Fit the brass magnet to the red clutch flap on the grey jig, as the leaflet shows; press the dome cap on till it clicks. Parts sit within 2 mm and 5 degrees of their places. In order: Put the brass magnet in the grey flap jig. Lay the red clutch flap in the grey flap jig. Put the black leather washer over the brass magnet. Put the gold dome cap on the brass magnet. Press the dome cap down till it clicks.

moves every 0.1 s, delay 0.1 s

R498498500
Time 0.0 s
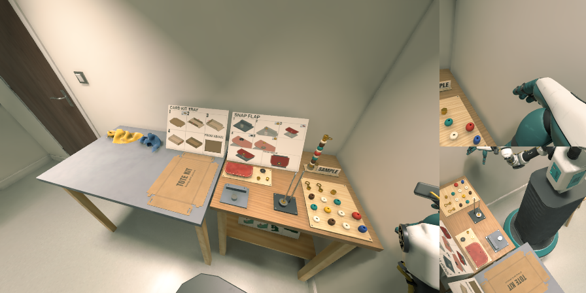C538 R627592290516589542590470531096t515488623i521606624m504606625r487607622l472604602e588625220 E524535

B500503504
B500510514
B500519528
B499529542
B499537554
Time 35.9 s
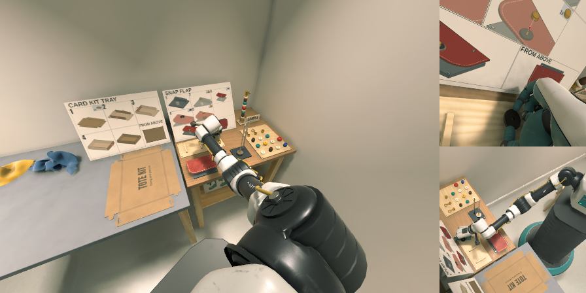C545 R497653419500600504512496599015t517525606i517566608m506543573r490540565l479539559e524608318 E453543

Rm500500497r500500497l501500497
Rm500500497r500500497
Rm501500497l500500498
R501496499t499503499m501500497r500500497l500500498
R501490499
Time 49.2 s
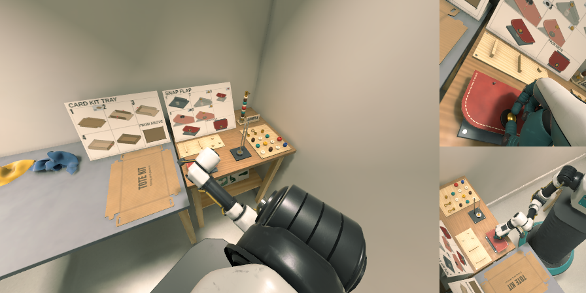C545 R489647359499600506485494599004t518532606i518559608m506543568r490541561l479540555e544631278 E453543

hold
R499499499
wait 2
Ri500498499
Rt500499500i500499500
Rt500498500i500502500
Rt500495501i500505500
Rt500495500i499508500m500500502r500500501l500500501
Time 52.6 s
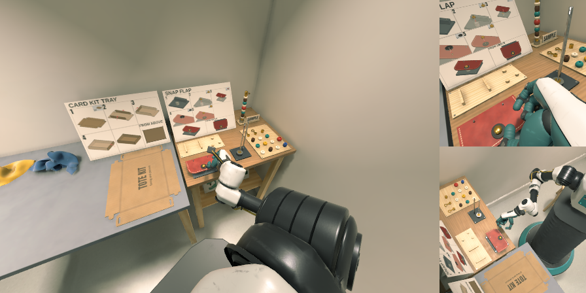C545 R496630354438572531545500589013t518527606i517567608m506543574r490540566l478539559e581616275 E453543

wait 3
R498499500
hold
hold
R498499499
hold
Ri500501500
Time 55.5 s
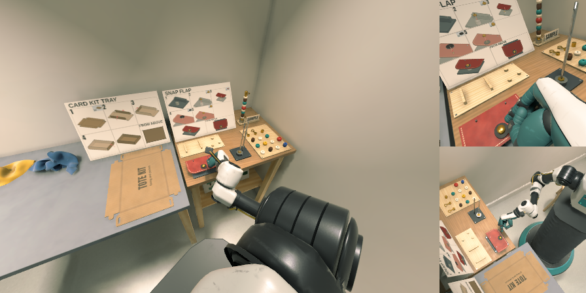C545 R493633356438572531545500589000t521545581i517548625m506543575r490540566l478539560e574621272 E453543

R487519505
R494516502501500500500
R499512500
R500509499
R500509499i500499500
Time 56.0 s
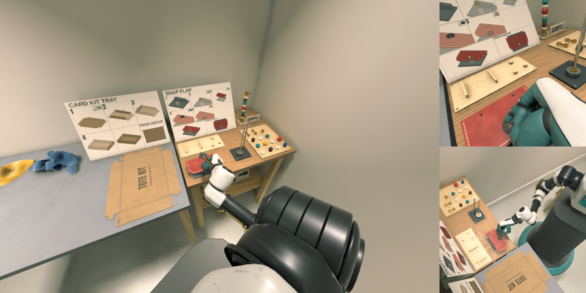C545 R489642358438571532545499589000t521544580i517548625m506543575r490540566l478539560e563627266 E453543

R500511499
R500513499i500501500
R500516499
hold
R500514498i499501500
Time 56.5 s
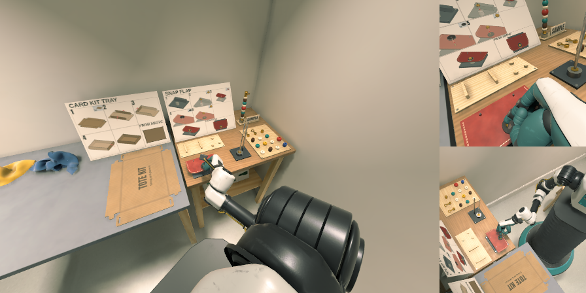C545 R488643359437570533545498589000t521544580i518546624m506543574r490540566l478539560e563627266 E453543

R500507498
R500500498
R501491498
R503482496
R509474493
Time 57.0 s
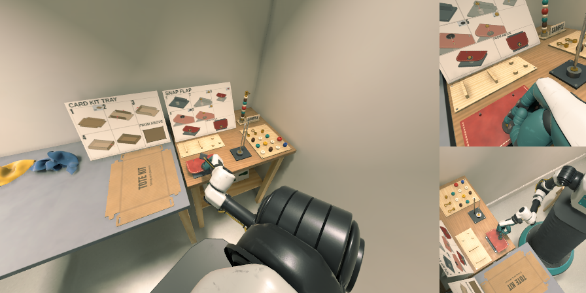C545 R489642358438571532545499589000t521544580i518545624m506543574r490540566l478539560e564627266 E453543

R516472491i500501500
R517476491
R513482493
R506490495i500501500
R501495498
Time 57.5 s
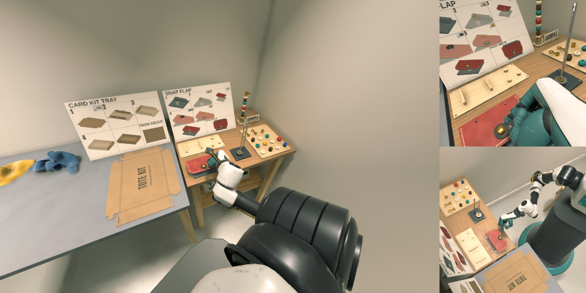C545 R495631355438571532545499589000t521543580i518545623m506543574r490540566l478539560e578619273 E453543

hold
hold
hold
R496487501
R494476502
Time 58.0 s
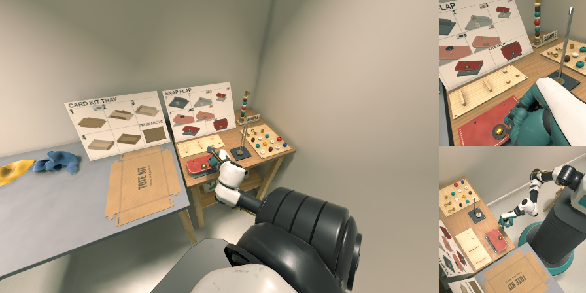C545 R496630355438572532545499589000t521543580i518545623m506543574r490540566l478539560e580617274 E453543

R492469502500500500500
R493474502
R495483501
hold
hold
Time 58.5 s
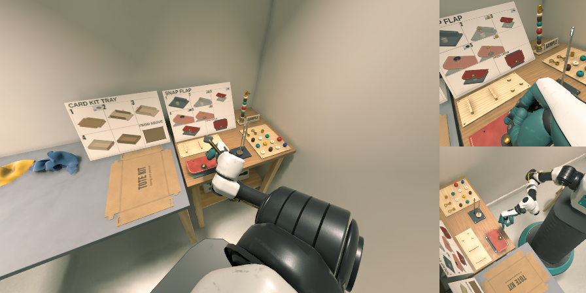C545 R494619356438572532545500589000t521543580i518545623m506543574r490540566l478539560e578615283 E453543

hold
Rt500501502i499504501
Rt499499517i498518505m500501511r500499505l500499501
Rt497482538i498539506m499514535r499502527l501497515
Rt495454540i501546502m498537546r498529551l499510539
Rt496450523i502537497m498557535r498557547l495544545
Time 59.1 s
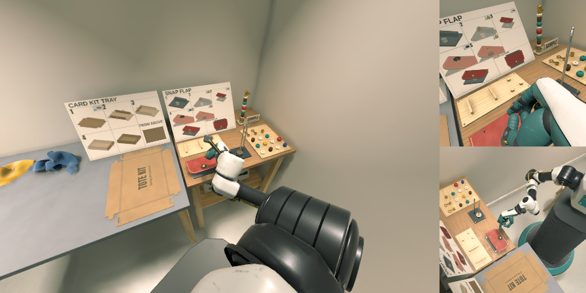C545 R494619356438572532545500589011t519535611i516572629m505549601r489539586l479536570e578615283 E453543

Rt497464504i502525495m499548514r499556525l494565524
Rt499484498i504513497l497548503
Rm500509499r500516498l499524493
Ri502501500r500509498l500508496
Rl499505498
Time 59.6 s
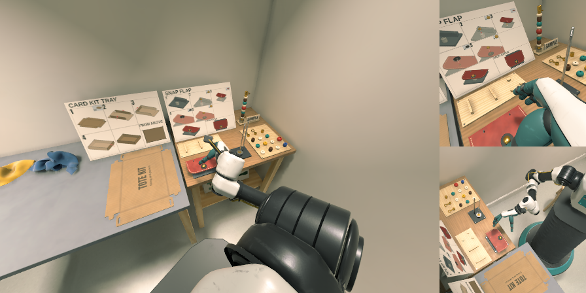C545 R494619356438572532545500589096t515489623i521606624m504605625r488603622l473601604e578615283 E453543

hold
hold
hold
hold
hold
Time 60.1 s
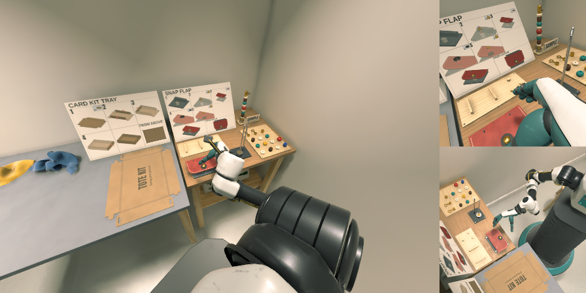C545 R494619356438572532545500589096t515488623i521606624m504606625r488606622l472605602e578615283 E453543

hold
hold
hold
hold
hold
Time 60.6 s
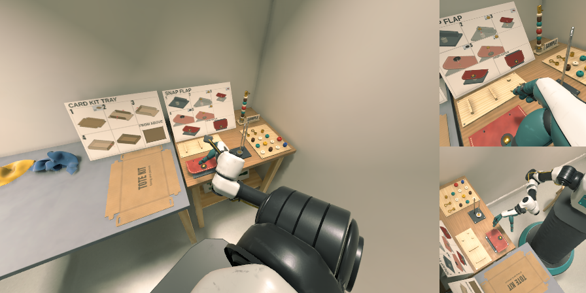C545 R494619356438572532545500589096t515488623i521606624m504606625r488606622l472605602e578615283 E453543

done
